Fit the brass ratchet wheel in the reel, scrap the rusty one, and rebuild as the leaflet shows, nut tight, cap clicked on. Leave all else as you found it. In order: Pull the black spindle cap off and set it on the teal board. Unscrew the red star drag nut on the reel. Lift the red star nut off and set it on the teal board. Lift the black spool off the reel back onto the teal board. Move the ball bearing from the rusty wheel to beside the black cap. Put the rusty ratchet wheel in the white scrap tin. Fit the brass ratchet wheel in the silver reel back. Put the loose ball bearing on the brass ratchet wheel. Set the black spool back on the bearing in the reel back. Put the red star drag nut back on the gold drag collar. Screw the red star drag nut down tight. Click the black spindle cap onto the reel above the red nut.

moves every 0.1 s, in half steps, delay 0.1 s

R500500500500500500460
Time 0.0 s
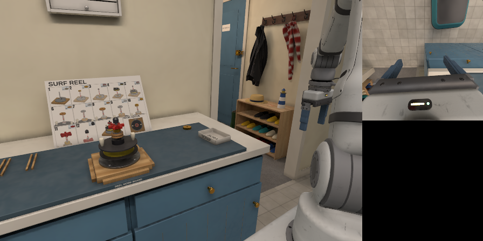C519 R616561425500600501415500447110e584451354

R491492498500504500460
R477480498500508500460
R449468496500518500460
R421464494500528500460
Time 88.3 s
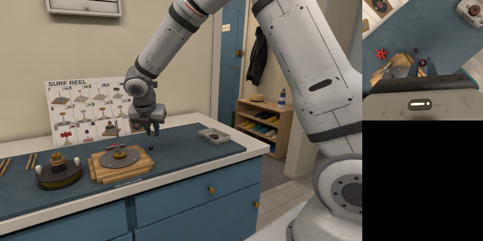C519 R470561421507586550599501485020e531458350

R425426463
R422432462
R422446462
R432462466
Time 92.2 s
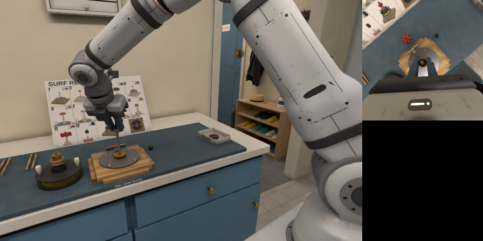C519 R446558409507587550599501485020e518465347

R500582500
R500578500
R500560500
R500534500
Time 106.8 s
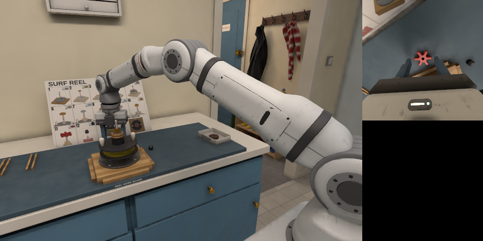C519 R432583440499600500600501507060e502502382

R500518500
R500516500
R500512500
hold
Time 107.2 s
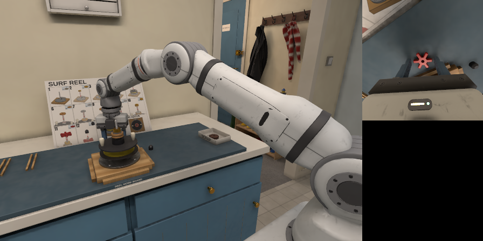C519 R432587440499600500600501507060e502503383

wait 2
R500498500500500500460
R500498500500500500460
R500500500500500500460
R500500500500500500460
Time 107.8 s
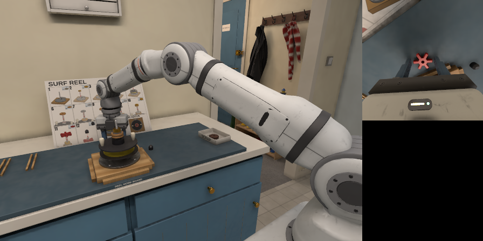C519 R432587440499600500600501507059e502503383

R500500500500500500460
R502500499500500500490
R502500499500500500490
R500500500500500500490
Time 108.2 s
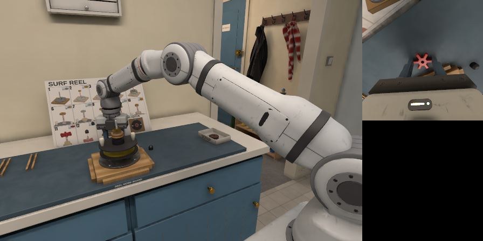C519 R432587440499600500600501507048e502503383

hold
hold
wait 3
R501480498
R501456496
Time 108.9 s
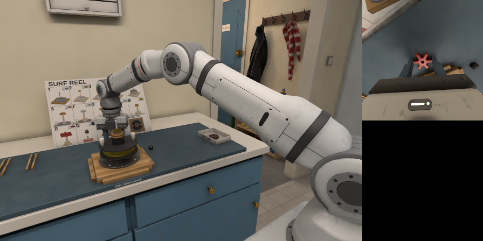C519 R432587440499600500600501507048e502503383

R504422491500496500500
R508404483500494500500
R511390474500488500500
R518390461500484500500
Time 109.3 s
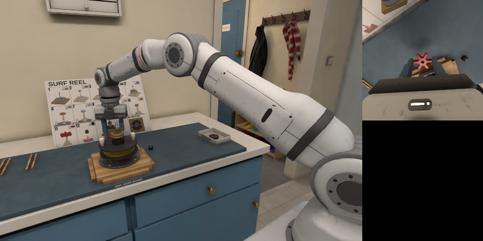C519 R433571438499600500599501510048e505494379

R522396448500478500500
R528404438500474500500
R532416424499468498500
R536430415499466498500
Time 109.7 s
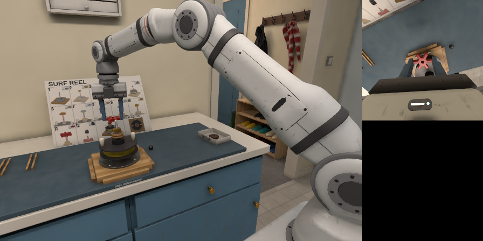C519 R438550427499600500597501526048e513478369

R537454412500464500500
R535480419500466500500
R526506445499476498500
R514522469498488499500
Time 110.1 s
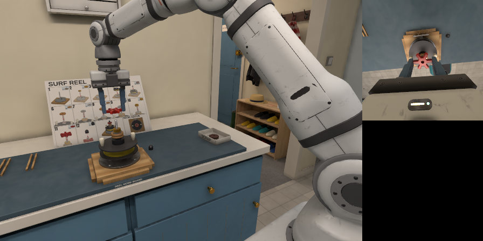C519 R445543410499600501587501549048e522466358

R505520488498496501500
hold
R500500500
hold
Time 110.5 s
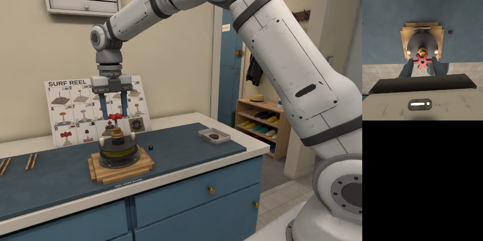C519 R446546407499600500586501551048e522465357

hold
R500498500
hold
R500496500
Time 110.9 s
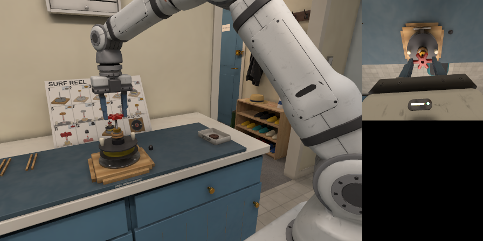C519 R446546407499600500586501551048e522465357

hold
hold
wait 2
R499502498
hold
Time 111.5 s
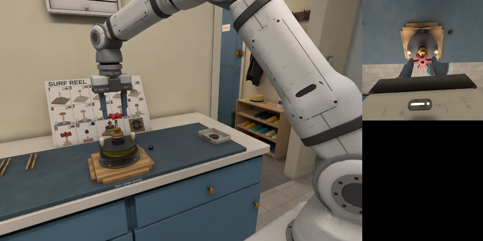C519 R446545407499600500586501551048e522465357

R499506498
R502510499
R502512499
R502512499
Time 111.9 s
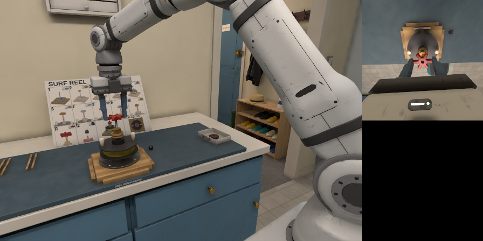C519 R446547407499600500586501551048e522465357

R500512500
R500512500
R500512500
R500512500
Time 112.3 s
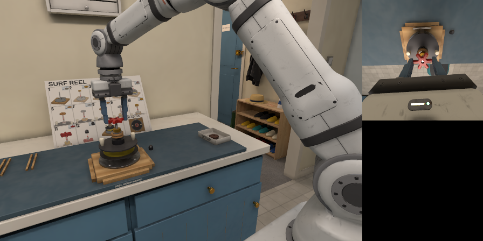C519 R446549407499600500586501551048e521466358

R500512500
R500512500
R502512499
hold
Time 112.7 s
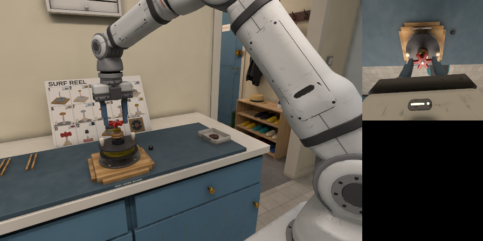C519 R446552407499600500586501551048e521466358

hold
R501500498500504500500
R501500498500526500500
R501500498500554500500
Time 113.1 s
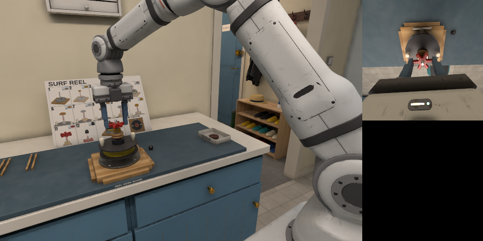C519 R446553407499600500586501551048e521466358

R501500498500584500500
R501500498500602500500
R501500498500612500500
R502500499500614500500
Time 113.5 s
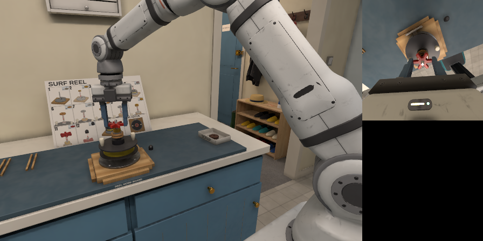C519 R446553407499600500600501492048e521466358

R502500499500614500500
R502500499500614500500
R502500499500614500500
R501500498500614500500
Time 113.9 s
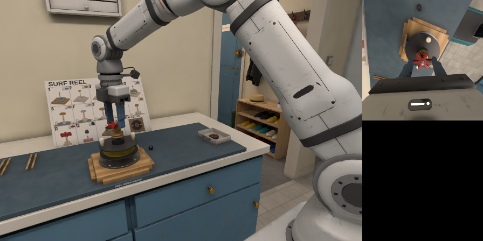C519 R446553407499600500572501431048e521466358

R501500498500614500500
R501500498500614500500
R501500498500614500500
R501500498500614500500
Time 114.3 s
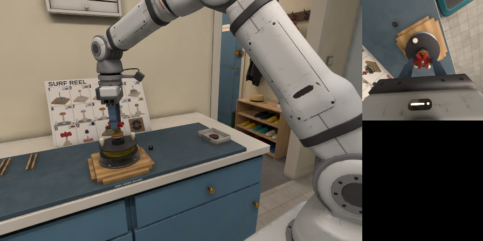C519 R446553407499600500492500400048e520467358

R501500498500614500500
R501500498500616500500
R501500498500616500500
R501500498500614500500
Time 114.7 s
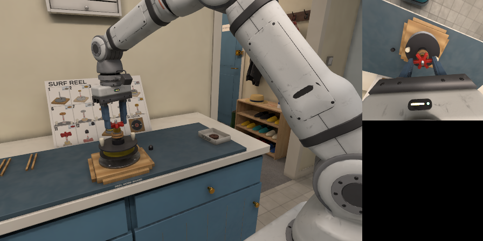C519 R446553408499600500430500429048e520467358

R501500498500614500500
R501500498500614500500
R501500498500614500500
R501500498500614500500
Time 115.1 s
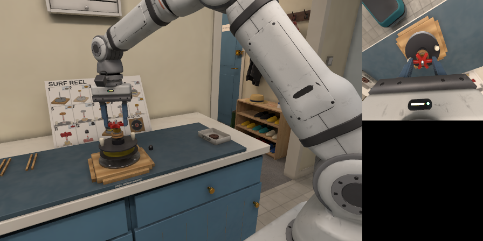C519 R446553408499600500400499509048e521467358

R501500498500614500500
R501500498500614500500
R501500498500614500500
R501500498500614500500
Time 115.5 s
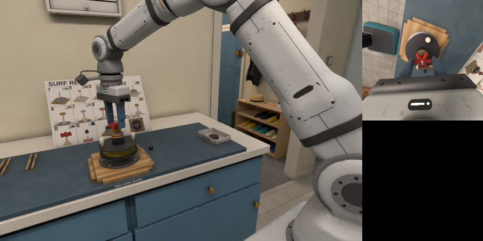C519 R446553408499600500436500577048e521466358

R501500498500614500500
R501500498500610500500
R499500498500592500500
R499500498500568500500
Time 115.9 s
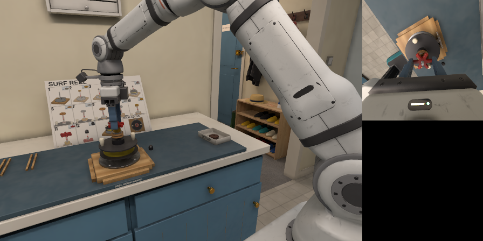C519 R446553407499600500507500600048e521466358

R499500498500538500500
hold
hold
hold
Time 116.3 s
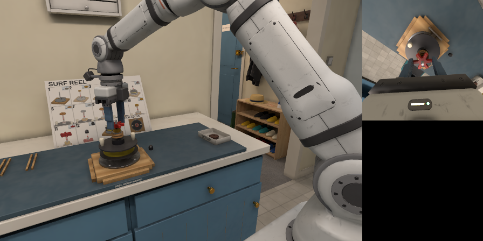C519 R446553407499600500530500595048e521466358

R499500498500500500512
hold
hold
hold
hold
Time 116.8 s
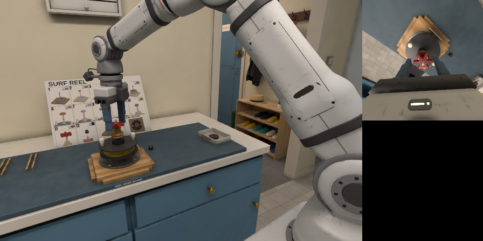C519 R446553407499600500530500595060e521466358

hold
R502498499500484500500
R502498499500458500500
R500500500500428500500
R500500500500406500500
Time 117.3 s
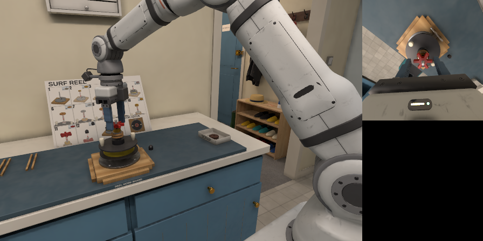C519 R446553407499600500512500599060e521466358

R500500500500392500500
R500500500500386500500
R500500500500386500500
R500500500500386500500
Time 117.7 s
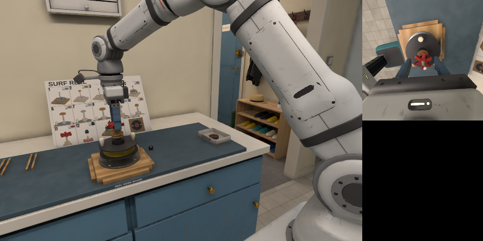C519 R446553407499600500449500586060e521466358

R500498500500386500500
R502498499500386500500
R500500500500386500500
R500500500500386500500
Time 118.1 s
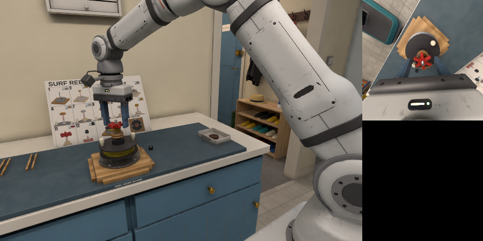C519 R446553407499600500401499514060e521466358

R500500500500386500500
R500500500500386500500
R500500500500386500500
R500500500500386500500
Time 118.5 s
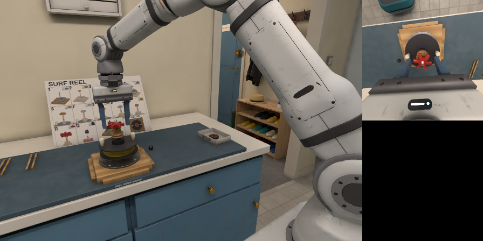C519 R446553407499600500421499439060e521467358

R502500499500386500500
R502498499500386500500
R500498500502386499500
R500500500502386499500
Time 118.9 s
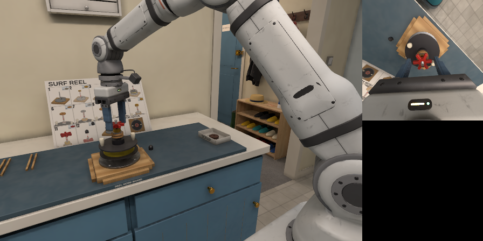C519 R446553407499600500479499402060e521466358

R500500500500386500500
R500500500500386500500
R500500500500386500500
R499500498500386500500
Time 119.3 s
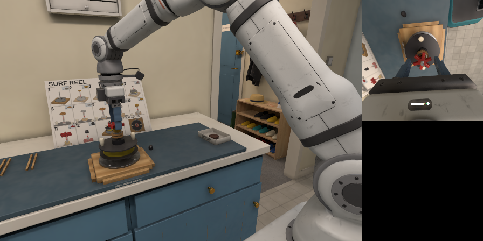C519 R446553407499600500555501417060e521466358

R500498500500386500500
R500498500500386500500
R502500499500398500500
R502500499500420500500
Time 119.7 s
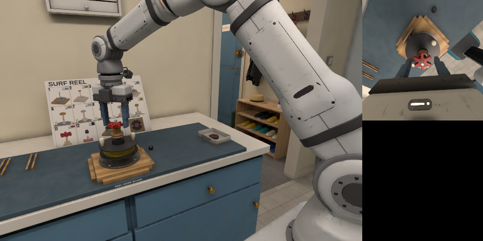C519 R446553407499600500598501481060e521466358

R500500500500448500500
hold
R500500500500494500500
hold
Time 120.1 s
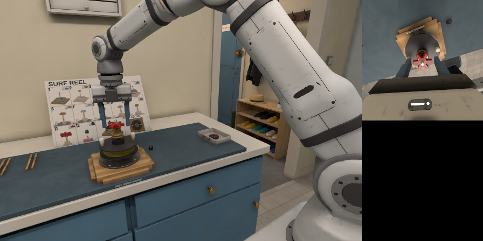C519 R446553407499600500598501522060e521466358

R500498500500500500460
R500500500500500500460
R500500500500500500460
R502500499500500500460
R500498500500500500460
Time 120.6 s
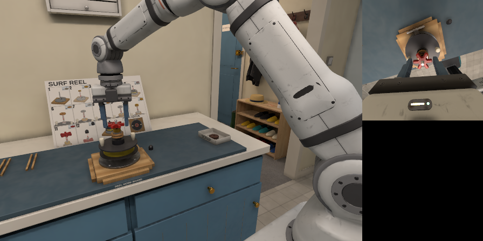C519 R446553407499600500598501522050e521467358

R500498500500500500490
R500498500500516500490
R502498499500542500490
R502498499500572500500
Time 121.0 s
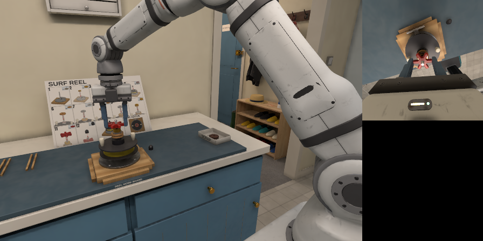C519 R446553407499600500598501519049e521467358

R502498499500596500500
R502498499500608500500
R502500499500614500500
R502500499500614500500
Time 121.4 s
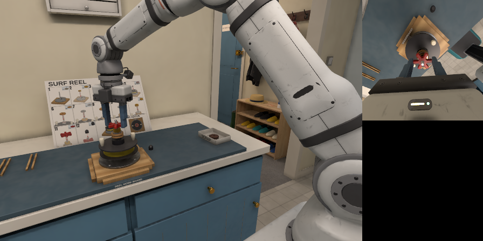C519 R446553407499600500591501459048e521466358

R502500499500614500500
R502500499500614500500
R502500499500614500500
R502500499500614500500
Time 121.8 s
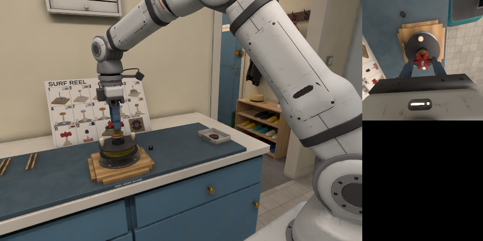C519 R446553407499600500535500406048e521467358

R501498498500614500500
R501498498500614500500
R503498497500614500500
R501498498500616500500
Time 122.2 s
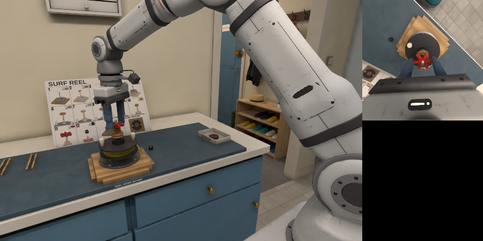C519 R446553408499600500457500410048e521467358

R501500498500616500500
R501500498500614500500
R501500498500614500500
R501500498500614500500
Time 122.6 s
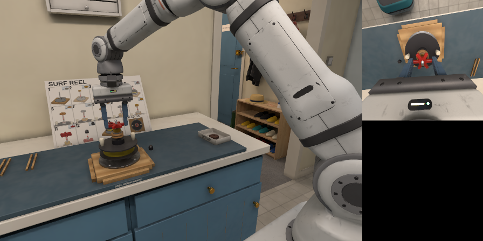C519 R446553408499600500405499468048e521467358

R501500498500614500500
R501500498500614500500
R501498496500614500500
R501498498500614500500
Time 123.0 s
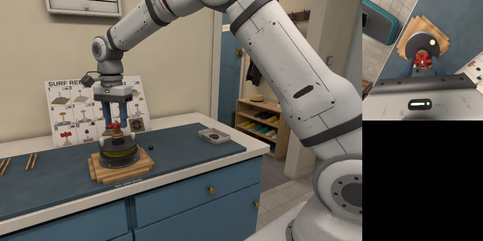C519 R446553408499600500416499554048e521466358

R501498498500614500500
R499500498500614500500
R499500498500614500500
R499498498500602500500
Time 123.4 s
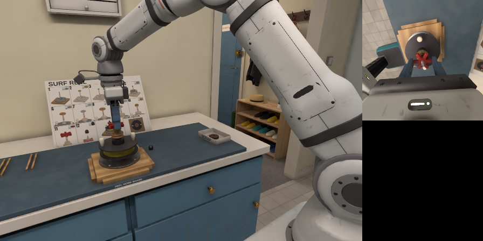C519 R446553407499600500480500598048e521467358

R499498498500580500500
R499498498500552500500
R499498498500524500500
hold
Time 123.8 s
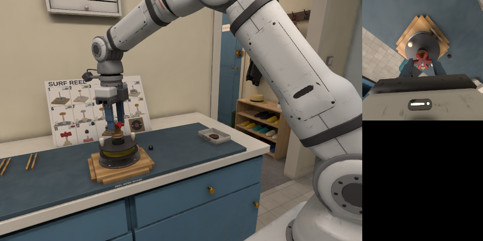C519 R446553407499600500529500596048e521467358

hold
R499498498500500500512
hold
hold
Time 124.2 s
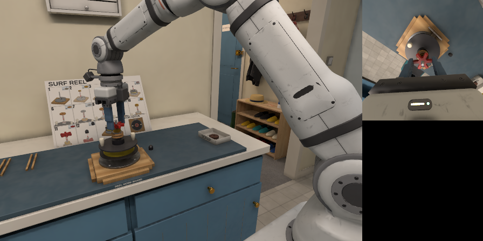C519 R446553407499600500530500595048e521467358

hold
R501500502500494500500
R500500500500472500500
R502500499500444500500
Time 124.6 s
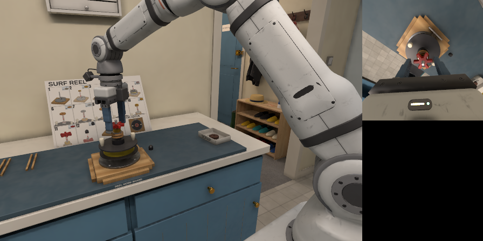C519 R446553407499600500529500596060e521467358

R502500499500416500500
R500500500500396500500
R500500500500388500500
R500500500500386500500
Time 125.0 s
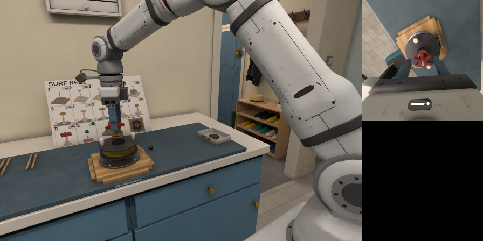C519 R446553407499600500477500597060e521466358

R500500500500386500500
R500500500500386500500
R500500500500386500500
R502498499500386500500
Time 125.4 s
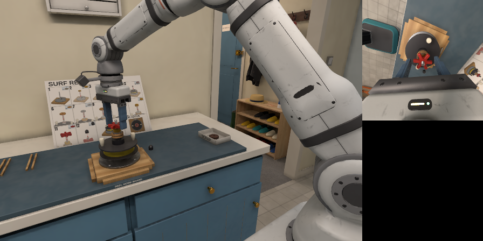C519 R446553407499600500410499543060e521466358

R502498499499386498500
R500500500499386498500
R498500501500386500500
R500500500500386500500
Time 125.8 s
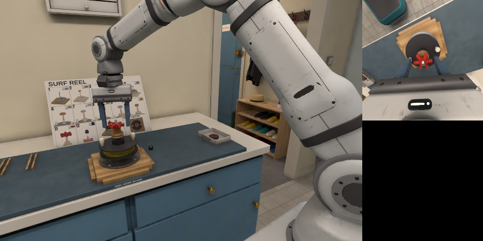C519 R446553407500600500406500465060e520467358

R502498499500386500500
R499500498500386500500
R500500500500386500500
R500500500500386500500
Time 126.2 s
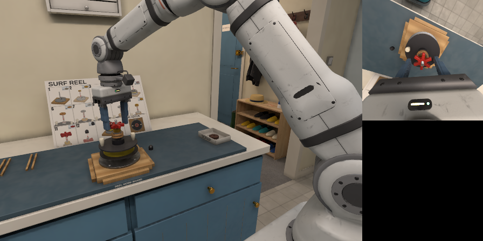C519 R446553407499600500460500408060e521466358

R502498499500386500500
R500500500500386500500
R500500500500386500500
R500500500500386500500
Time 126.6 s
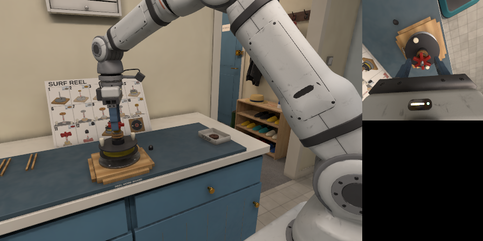C519 R446553407499600500528500404060e521466358

R500498500500386500500
R500498500500386500500
R500500500500386500500
R500500500500390500500
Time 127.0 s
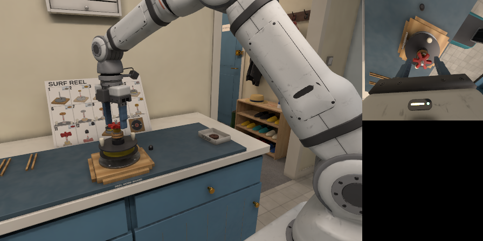C519 R446553407499600500593500462060e520467358

R500500500500408500500
R502500499500432500500
R500500500500464500500
hold
